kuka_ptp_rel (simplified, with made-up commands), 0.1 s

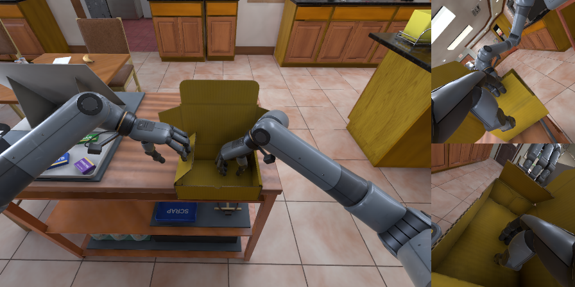R joints 36 40 -39 106 73 -74 -26, 525 -53 870, -5 -3 -100, 18 98 -4, 29, tips 16 24 124, 26 70 124, 6 70 125, -15 70 121. L joints 29 60 -21 114 112 -69 -52, 498 123 975, 3 -33 -94, 4 94 -33, 57, tips 17 -10 124, 27 -82 125, 6 -85 125, -16 -84 121. Torso joints 640. Base. Head 0 45. Camera 128 0 1398, 71 0 -71, 0 -100 0

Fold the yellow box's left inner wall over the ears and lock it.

R: GRIP(35.5)
L: PTP_REL {A1 0.91, A2 -0.68, A3 -2.03, A4 0.47, A5 -3.35, A6 1.35, A7 0.73}
L: GRIP(58.1)
L: SET_index({index_x -0.1, index_y -1.1, index_z -0.1})
